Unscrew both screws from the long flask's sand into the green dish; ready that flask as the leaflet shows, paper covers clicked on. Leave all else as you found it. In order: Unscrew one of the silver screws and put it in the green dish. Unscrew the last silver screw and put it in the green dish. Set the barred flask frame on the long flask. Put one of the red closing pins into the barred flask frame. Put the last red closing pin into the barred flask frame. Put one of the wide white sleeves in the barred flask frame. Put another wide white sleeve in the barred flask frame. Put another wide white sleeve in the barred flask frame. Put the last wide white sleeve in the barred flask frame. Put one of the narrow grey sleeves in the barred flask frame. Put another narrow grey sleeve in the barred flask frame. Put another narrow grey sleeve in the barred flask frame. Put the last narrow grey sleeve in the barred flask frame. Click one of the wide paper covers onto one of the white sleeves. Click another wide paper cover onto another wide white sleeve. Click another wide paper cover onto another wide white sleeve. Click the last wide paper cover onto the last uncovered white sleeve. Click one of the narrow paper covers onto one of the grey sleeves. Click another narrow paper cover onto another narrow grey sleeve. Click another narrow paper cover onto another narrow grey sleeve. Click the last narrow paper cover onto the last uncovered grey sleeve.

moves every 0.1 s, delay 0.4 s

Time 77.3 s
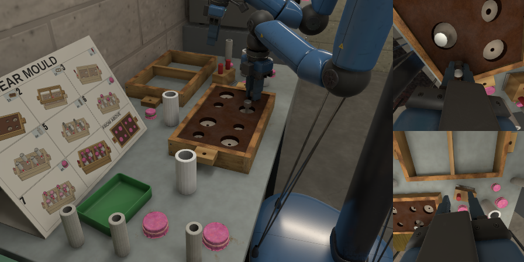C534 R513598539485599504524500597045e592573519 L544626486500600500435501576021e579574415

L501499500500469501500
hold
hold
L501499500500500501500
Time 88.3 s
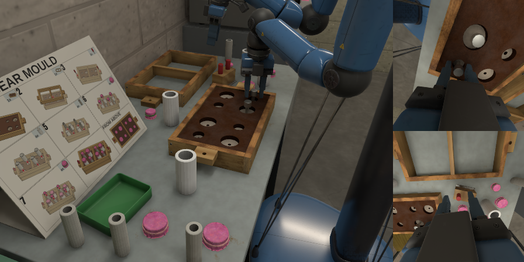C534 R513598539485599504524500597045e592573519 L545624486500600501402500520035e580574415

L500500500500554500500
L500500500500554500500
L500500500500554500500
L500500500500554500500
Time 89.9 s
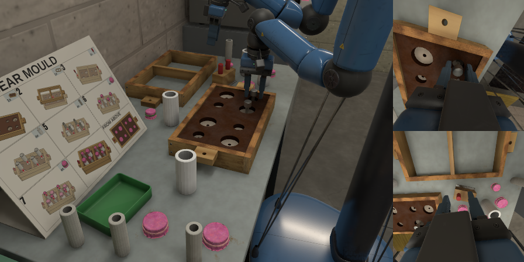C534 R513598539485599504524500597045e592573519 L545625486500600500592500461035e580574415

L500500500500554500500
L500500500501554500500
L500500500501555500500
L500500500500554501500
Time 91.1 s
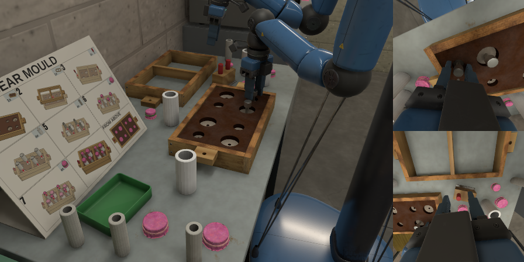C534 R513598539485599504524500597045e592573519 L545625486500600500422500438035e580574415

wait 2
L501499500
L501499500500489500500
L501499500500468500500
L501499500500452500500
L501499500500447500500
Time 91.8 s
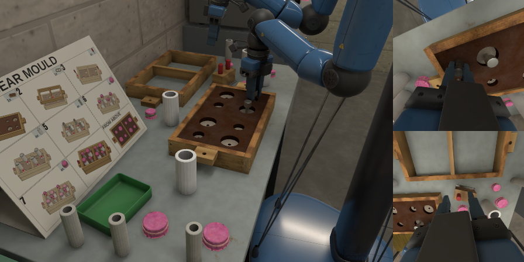C534 R513598539485599504524500597045e592573519 L545625486500600500422500438021e580574415

L501499500500446500500
L501499500500446500500
L501499500500446500500
L501499500500446500500
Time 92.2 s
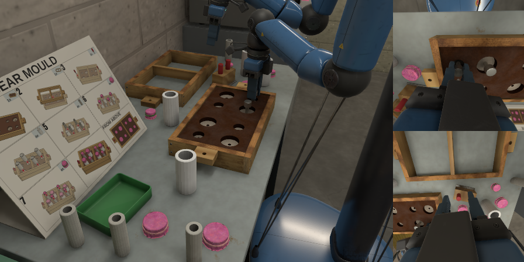C534 R513598539485599504524500597045e592573519 L545625486500600500455500411021e580574415

L501499500500445500500
L501499500500445500500
L501499500500446500500
L501499500500446500500
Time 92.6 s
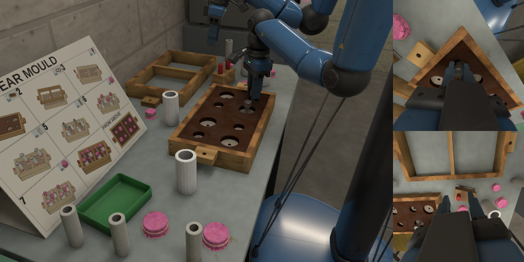C534 R513598539485599504524500597045e592573519 L545625486500600500536500407021e580574415

L501499500500446500500
L501499500500446500500
L501499500500446500500
L501499500500446500500
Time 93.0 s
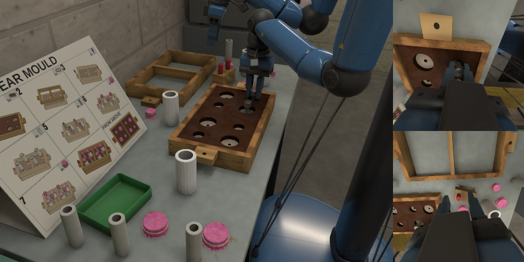C534 R513598539485599504524500597045e592573519 L545625486500600500593500464021e580574415

L501499500500446500500
L501499500500446500500
L501499500500446500500
L501499500500446500500
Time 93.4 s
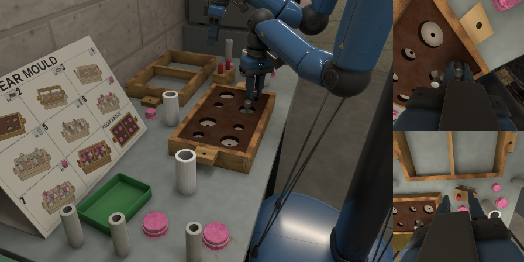C534 R513598539485599504524500597045e592573519 L545625486500600500589500545021e580574415

L501498500500446500500
L501498500500446500500
L501498500500446500500
L501497500500445500500
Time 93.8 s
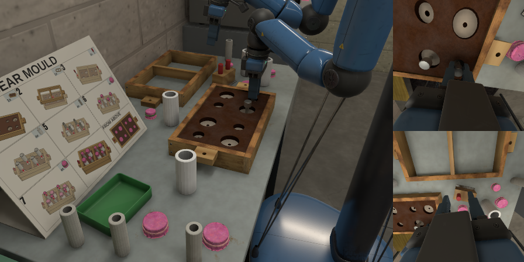C534 R513598539485599504524500597045e592573519 L545625486500600500527500596021e580574415

L501497500500445500500
L501496500500446500500
L501496500500446500500
L501496500500446500500
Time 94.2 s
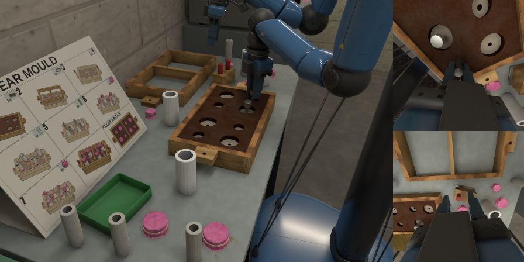C534 R513598539485599503524500597045e592573519 L545625486500600500447500585021e580574415

L501496500500456500500
L501496500500478500500
hold
hold
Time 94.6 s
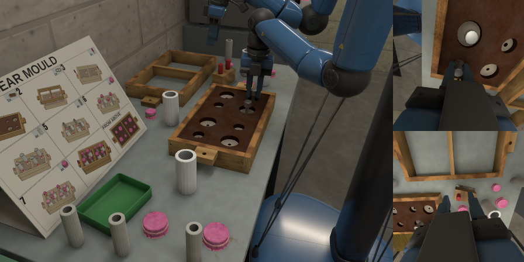C534 R513598539486599503524500597045e592573519 L545624486500600500401500517021e580574415

L501499500500500500500
hold
hold
hold
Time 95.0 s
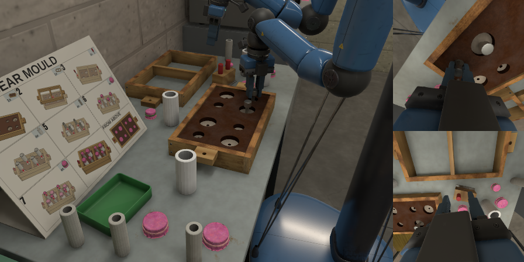C534 R513598539485599503524500597045e592573519 L545624486500600500403500477021e580574415

L500500500500500500500
hold
hold
hold
hold
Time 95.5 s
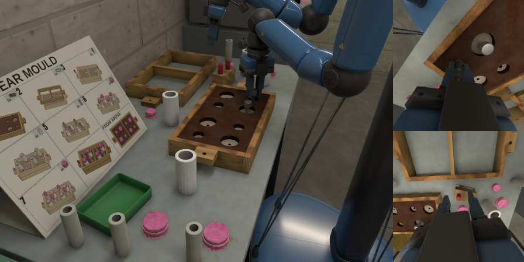C534 R513598539485599504524500597045e592573519 L545624486500600500403500476021e580574415

L501500500500500500514
hold
hold
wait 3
L500498500500513500500
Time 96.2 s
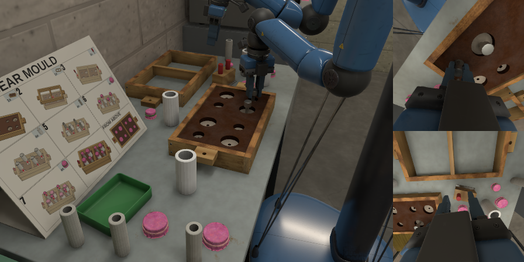C534 R513598539485599504524500597045e592573519 L545624486500600500403500476021e580574415

L500497500500534500500
L500497500500548500500
L500498500500553500500
L500499500500554500500
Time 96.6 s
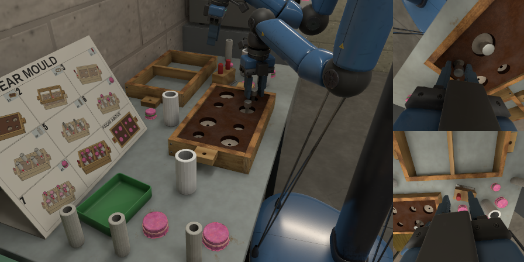C534 R513598539485599504524500597045e592573519 L545625486500600500403500476035e580574415

L500500500500554500500
L500500500500554500500
L500500499500554500500
L500500499500554500500
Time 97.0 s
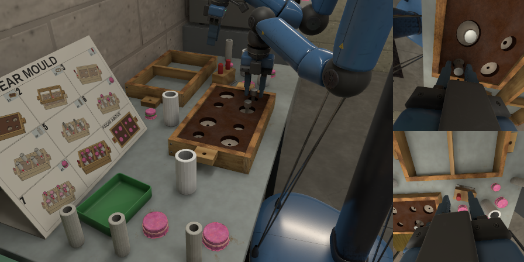C534 R513598539485599504524500597045e592573519 L545624486500600500408500540035e580574415

L500500500500554500500
L500500500500554500500
L500500500500554500500
L500500500500554500500
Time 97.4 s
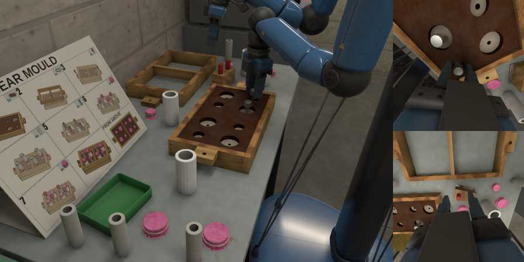C534 R513598539485599504524500597045e592573519 L545624486500600500468500595035e580574415

L500500500500554500500
L500500500500554500500
L500500500500554500500
L500500500500554500500
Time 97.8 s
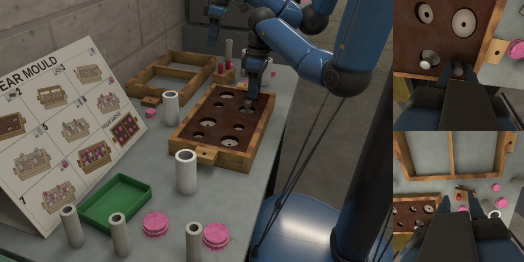C534 R513598539485599504524500597045e592573519 L545624486500600501549500587035e580574415

L500500500500554500500
L500500500500554500500
L500500500500554500500
L501500500500554501500
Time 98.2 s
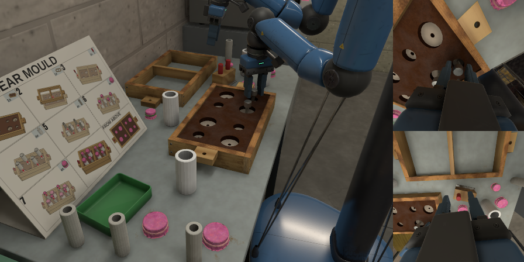C534 R513598539485599504524500597045e592573519 L545624486501600500597499523035e580574415

L501500500500554501500
L500500500500554500500
L500500500500554500500
L500500500500554500500
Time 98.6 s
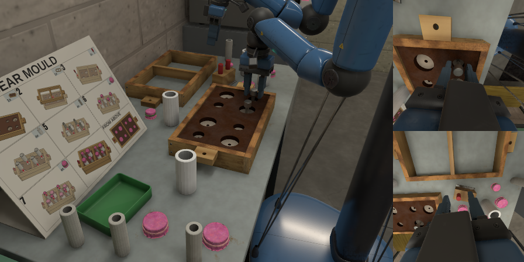C534 R513598539485599504524500597045e592573519 L545624486501600500582499443035e579574415

L500500500500554500500
L500499500500554500500
L500500500500555500500
L500500500500544500500
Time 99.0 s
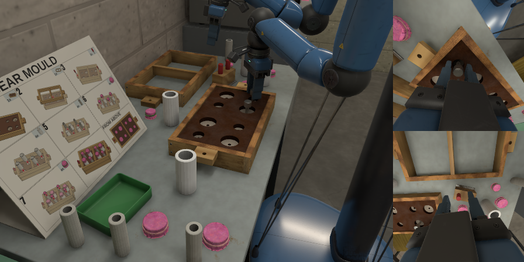C534 R513598539485599504524500597045e592573519 L545624486500600500513500401035e580574415

L500500500501522500500
hold
hold
L500499500500500500465
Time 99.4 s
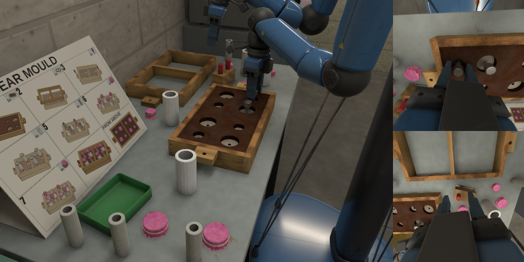C534 R513598539485599504524500597045e592573519 L545624486500600500435500424035e579574415

hold
L500500500
hold
hold
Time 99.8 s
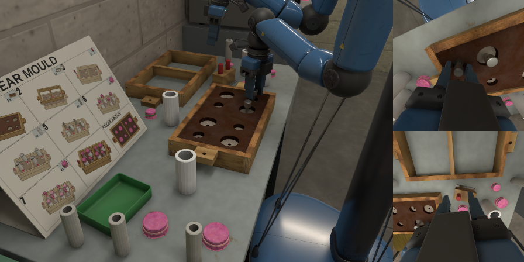C534 R513598539485599504524500597045e592573519 L545624486500600500422500438035e580574415

hold
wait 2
L501500500500497500500
L501500500500479500500
L501499500500458500500
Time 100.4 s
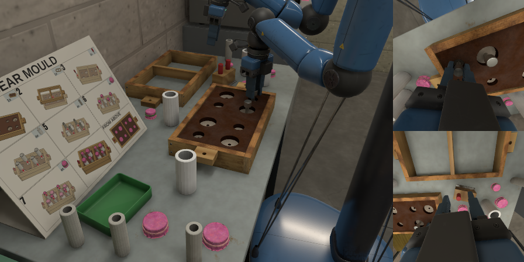C534 R513598539485599504524500597045e592573519 L545624486500600500422500438022e580574415

L501499500500448499500
L501499500500446499500
L501499500500446499500
L501499500500446499500
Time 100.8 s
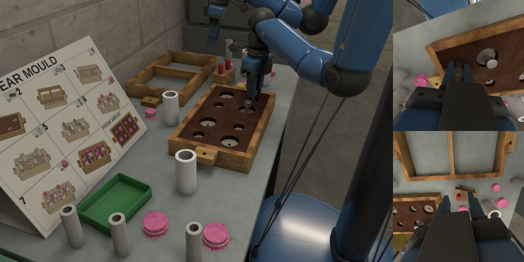C534 R513598539485599504524500597045e592573519 L545624486500600500431500428021e580574415

L501499500500445499500
L501499500500445499500
L501499500500446499500
L501499500500446499500
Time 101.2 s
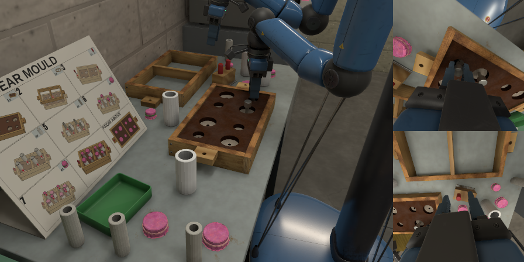C534 R513598539485599504524500597045e592573519 L545624486500600500505500400021e580574415

L501499500500446499500
L501499500500446499500
L501499500501446499500
L501499500501446499500
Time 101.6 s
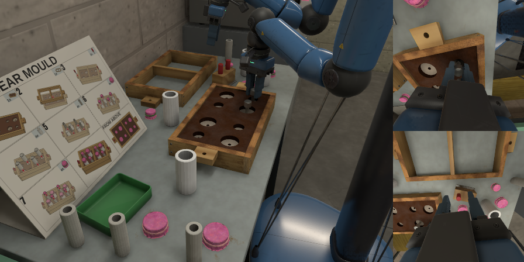C534 R513598539485599504524500597045e592573519 L545624486500600500578500437021e580574415

L501499500501446499500
L501499500501446500500
L501499500501446500500
L501499500501446500500
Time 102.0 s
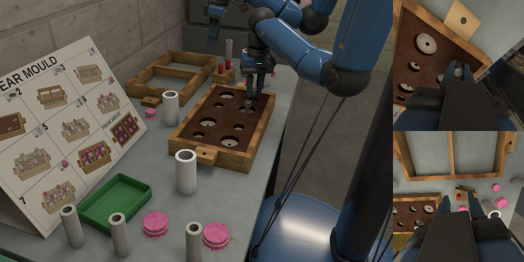C534 R513598539485599504524500597045e592573519 L545624486500600500599500516021e580574415

L501499500501446500500
L501499500501446500500
L501498500501445500500
L500498500500445500500
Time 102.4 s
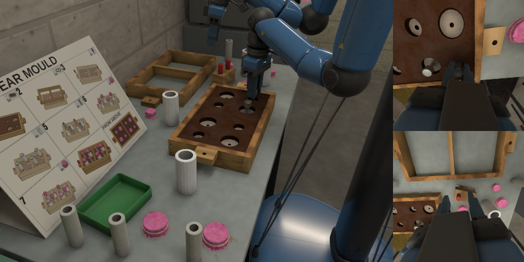C534 R513598539485599504524500597045e592573519 L545624486500600500555500584021e580574415

L500499500500446499500
L500499500500446500500
L500499500500446500500
L500498500500446500500
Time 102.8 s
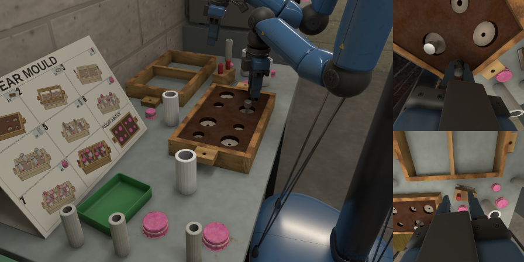C534 R513598539485599504524500597045e592573519 L545624486500600501474499597021e580574415

L500498500500446500500
L500498500500448500500
L500499500500467500500
L500500500500488500500
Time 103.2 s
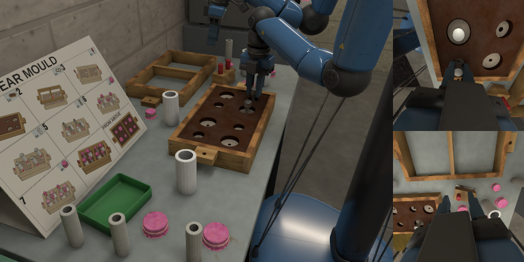C534 R513598539485599503524500597045e592573519 L545623486500600500411500546021e580574415

hold
hold
L500491500
L499483498
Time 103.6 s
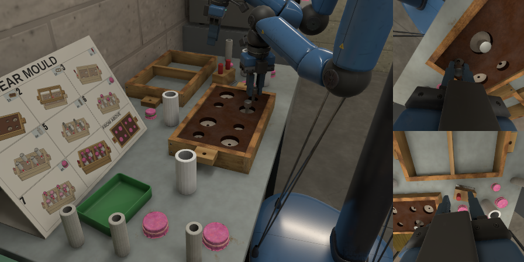C534 R513598539485599504524500597045e592573519 L545623486500600500402500478021e580574415

L492480490500497502500
L482481479501493505500
L473486468502490507500
L467491461502489508500
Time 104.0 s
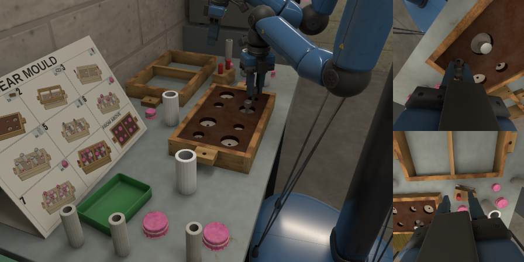C534 R513598539485599504524500597045e592573519 L545621486500600500403500476021e579574415

L464495458502488509500
L463498457503488509500
L463500458503488509500
L464501458504488509500
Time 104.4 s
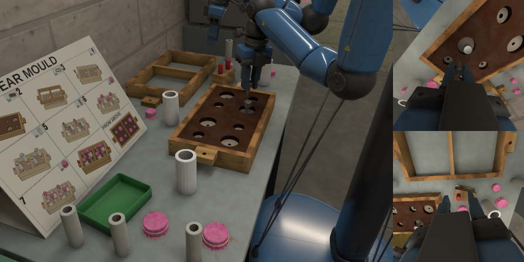C534 R513598539485599503524500597045e592573519 L537614478494600502406495467021e582574411

L463501458504488509500
L463501458504488509500
L463502457505488509500
L464503457505488509500
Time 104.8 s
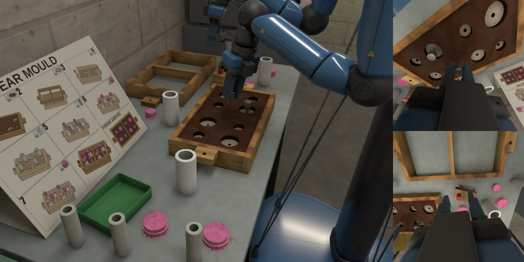C534 R513598539485599503524500597045e592573519 L521612459481598505415486450021e589574404

L464503458506488509500
L463503458506489509500
L463504458506489508500
L463504458507489508500
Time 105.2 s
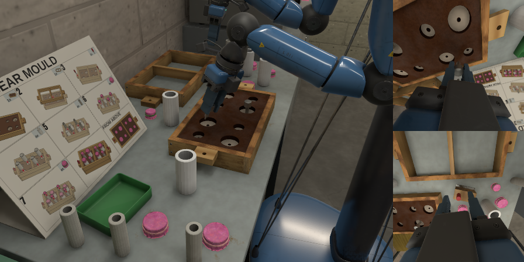C534 R513598539485599503524500597045e592573519 L505613440467594507428480434021e595573404

L463504457507489508500
L463504457508489508500
L463504458508490508500
L463504458508490508500
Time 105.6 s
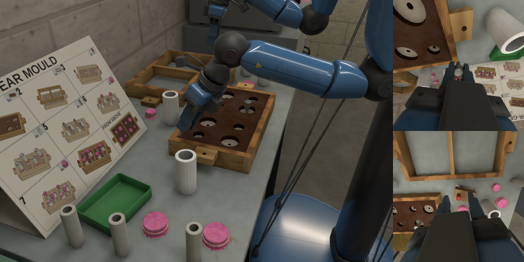C534 R513598539485599503524500597045e592573519 L489614422455589510443479421021e594574409

L463504458509490508500
L464505458509490508500
L465507458509491508500
L467508461509492507500
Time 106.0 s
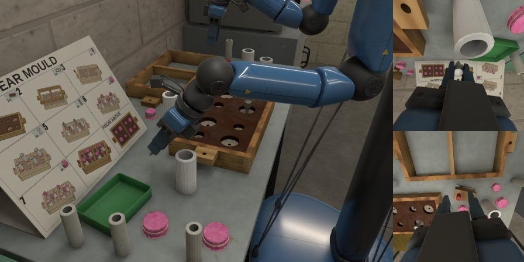C534 R513598539485599503524500597045e592573519 L472616403443581512459484410021e584574411

L475509471507493505500
L484509481505495503500
L492505491
hold
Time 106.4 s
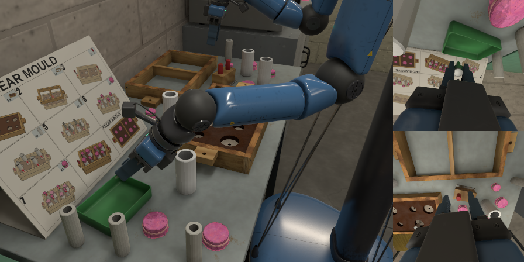C534 R513598539485599503524500597045e592573519 L456619384432572514473493404021e570574406

L501499501500500501500
hold
L500500500
L499501500
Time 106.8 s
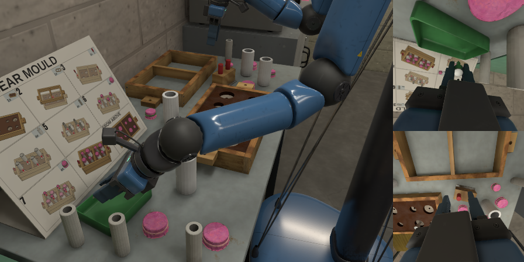C534 R513598539485599504524500597045e592573519 L448622375428567514481500402021e562572401

L500507501
L502514502
L502517502
L501516501
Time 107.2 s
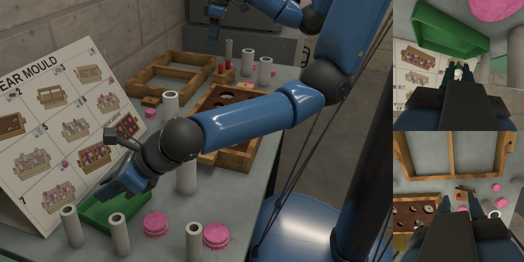C534 R513598539485599504524500597045e592573519 L449622375427567514481500402021e563572401

L500515501
L500513500
L501507499
hold
